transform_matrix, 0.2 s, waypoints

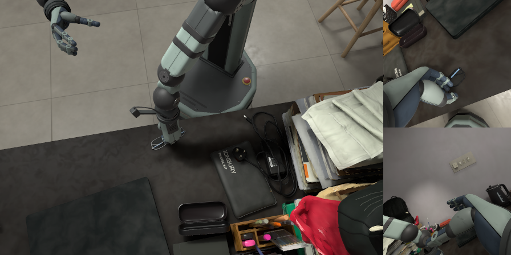R 527 -77 321, -19 98 -5, 93 20 30, 81, tips 13 -10 103, 18 89 104, 3 90 105, -11 90 102. L 552 149 31, -11 -45 -89, -42 -79 45, 15, tips 13 -26 105, 18 -53 105, 3 -53 105, -10 -54 102. Camera 782 417 937, -30 -21 -93, -57 82 0
right matrix: -0.304 0.933 -0.193 0.527 -0.013 0.198 0.980 -0.077 0.953 0.300 -0.048 0.321; gripper: 0.081; thumb: 0.013 -0.010 0.103; index: 0.018 0.089 0.104; middle: 0.003 0.090 0.105; ring: -0.011 0.090 0.102
left matrix: 0.900 -0.421 -0.109 0.552 -0.423 -0.786 -0.452 0.149 0.105 0.453 -0.885 0.031; gripper: 0.015; thumb: 0.013 -0.026 0.105; index: 0.018 -0.053 0.105; middle: 0.003 -0.053 0.105; ring: -0.010 -0.054 0.102

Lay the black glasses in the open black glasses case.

right matrix: -0.305 0.933 -0.193 0.528 -0.012 0.199 0.980 -0.077 0.952 0.301 -0.049 0.321
left matrix: 0.901 -0.417 -0.120 0.552 -0.424 -0.787 -0.448 0.149 0.092 0.455 -0.886 0.030; thumb: 0.013 -0.026 0.104; index: 0.018 -0.054 0.105; middle: 0.003 -0.054 0.105; ring: -0.010 -0.053 0.102
